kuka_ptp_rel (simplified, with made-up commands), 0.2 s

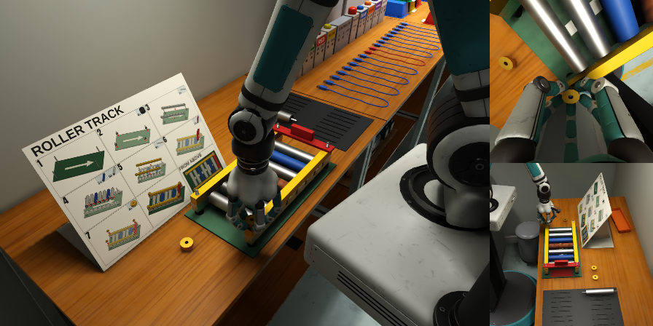R joints -27 19 141 0 20 -164, 352 149 82, 0 0 -100, -98 -19 0, 27, tips 0 -22 147, 21 -6 147, 13 17 146, -13 16 147, -21 -6 147. Torso joints 780. Base. Camera -41 501 662, 60 -50 -63, -65 -76 -1

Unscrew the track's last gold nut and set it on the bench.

GRIP(36.2)
SET_thumb({thumb_x 0.0, thumb_y -5.1, thumb_z 0.2})
SET_index({index_x 4.6, index_y -1.4, index_z -0.2})
SET_middle({middle_x 2.8, middle_y 3.6, middle_z 0.0})
SET_ring({ring_x -2.8, ring_y 4.1, ring_z 0.1})
SET_little({little_x -5.5, little_y -2.2, little_z -0.3})
